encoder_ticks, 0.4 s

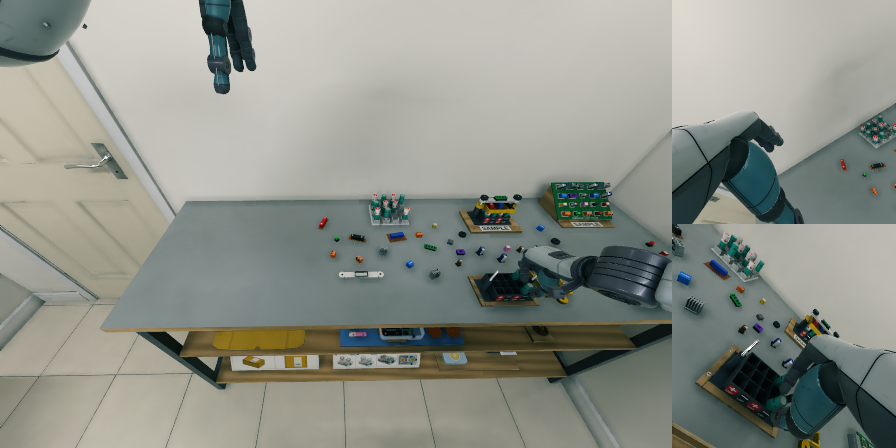R joints 53 94 -62 123 33 -44 55, 533 -537 75, 1 -22 -98, 100 0 1, 11, tips 22 35 153, 24 79 155, 9 55 80. L joints 111 42 -50 113 69 -111 57, 655 159 553, 0 0 -100, -100 0 0, 119, tips 21 14 152, 30 -130 154, 6 -130 154. Torso joints 497. Base. Camera 187 -1 648, 72 -1 -70, -2 -100 0
2656,3122,1344,3445,2424,1547,2677,11,22,35,153,24,79,155,9,55,80,3305,2528,1477,3335,2833,783,2700,119,21,14,152,30,-130,154,6,-130,154,497,0,0,2048

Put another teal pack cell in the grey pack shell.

2666,3133,1366,3457,2467,1535,2644,12,22,35,153,23,81,155,9,53,91,3305,2529,1477,3335,2833,784,2699,119,21,14,152,30,-130,154,6,-130,154,497,0,0,2048
